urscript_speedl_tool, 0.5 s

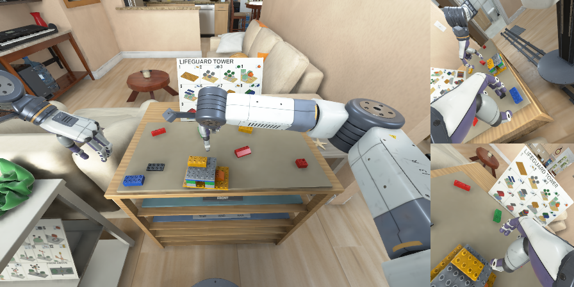R -30 391 412, 1 100 0, -10 0 100, 65, tips 15 7 125, 23 87 126, 7 88 125, -10 40 66, -22 39 59. L -352 357 307, 0 100 0, -100 0 0, 43, tips 15 -18 124, 24 -76 126, 7 -76 125, -10 -41 66, -21 -40 59. Base. Head 0 45. Camera 521, 0 71 71, 100 0 0

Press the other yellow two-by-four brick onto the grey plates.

speedl(in_tool([-0.198, 0.156, 0.019, 0.01, 0.01, -1.11]), a=5) # right
rq_move(59) # right
set_thumb([0.000, 0.000, 0.000]) # right
set_index([0.000, 0.000, 0.000]) # right
set_middle([0.000, 0.000, 0.000]) # right
set_ring([0.000, 0.000, 0.000]) # right
set_little([0.000, 0.000, 0.000]) # right
speedl(in_tool([0.000, 0.000, 0.000, 0.00, 0.00, 0.00]), a=5) # left
rq_move(142) # left
set_thumb([0.000, 0.000, 0.000]) # left
set_index([0.000, 0.000, 0.000]) # left
set_middle([0.000, 0.000, 0.000]) # left
set_ring([0.000, 0.000, 0.000]) # left
set_little([0.000, 0.000, 0.000]) # left
set_base([0.000, 0.000, 0.000])
set_head([0.00, 0.00])
